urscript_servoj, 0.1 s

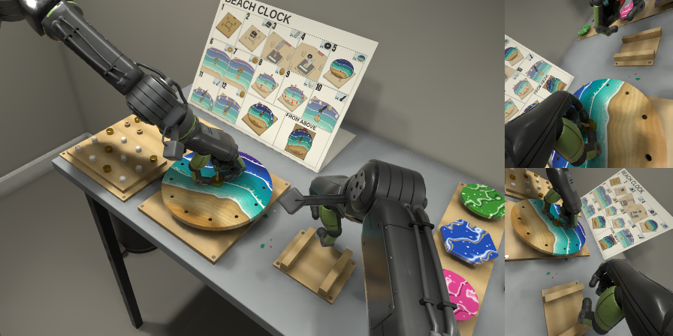R joints 98 42 -95 86 107 -55 -19, 553 -125 79, 0 0 -100, 50 86 0, 10, tips 17 29 106, 17 65 107, 6 43 74, -10 40 66, -22 39 60. L joints 120 33 -128 113 68 -42 70, 496 93 38, -1 1 -100, -93 37 1, 11, tips 20 -28 106, 18 -64 108, 7 -43 70, -10 -40 62, -21 -39 56. Torso joints 337. Base. Camera 204 -349 571, 48 56 -68, 79 -61 6
servoj([1.7112, 0.7244, -1.6629, 1.5055, 1.8703, -0.9568, -0.3263]) # right
rq_move(227) # right
set_thumb([0.017, 0.029, 0.106]) # right
set_index([0.017, 0.065, 0.107]) # right
set_middle([0.006, 0.043, 0.074]) # right
set_ring([-0.010, 0.040, 0.066]) # right
set_little([-0.022, 0.039, 0.060]) # right
servoj([2.0955, 0.5750, -2.2380, 1.9666, 1.1878, -0.7409, 1.2198]) # left
rq_move(226) # left
set_thumb([0.020, -0.028, 0.106]) # left
set_index([0.018, -0.064, 0.108]) # left
set_middle([0.007, -0.043, 0.070]) # left
set_ring([-0.010, -0.040, 0.062]) # left
set_little([-0.021, -0.039, 0.056]) # left
set_torso([0.337])
set_base([0.000, 0.000, 0.0000])

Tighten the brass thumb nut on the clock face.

servoj([1.7100, 0.7226, -1.6633, 1.5032, 1.8703, -0.9568, -0.3272]) # right
set_thumb([0.018, 0.028, 0.106]) # right
set_ring([-0.010, 0.040, 0.065]) # right
set_little([-0.021, 0.039, 0.060]) # right
servoj([2.0987, 0.6092, -2.2729, 1.9060, 1.4042, -0.5598, 0.7607]) # left
rq_move(255) # left
set_thumb([0.017, -0.034, 0.103]) # left
set_index([0.019, -0.056, 0.104]) # left
set_middle([0.007, -0.043, 0.067]) # left
set_ring([-0.010, -0.040, 0.060]) # left
set_little([-0.020, -0.039, 0.055]) # left
set_base([0.000, 0.000, -0.0001])
